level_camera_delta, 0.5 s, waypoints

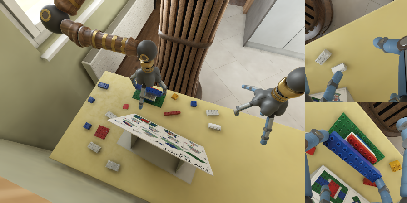R -25 702 440, 0 100 0, 93 0 -36, 152, tips 0 -87 179, 116 0 177, 0 85 179, -123 0 175. L 482 666 275, 0 100 0, 100 0 0, 106, tips 0 62 179, 146 0 158, 0 -63 179, -146 0 157. Base. Camera 1493, 0 89 46, 100 0 0

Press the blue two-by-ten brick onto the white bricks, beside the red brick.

R500518500500500499485t500538496i501500500m500448491r494500496 L500500500500500500499t500500500i500500500m500500500r500500500 B500500500
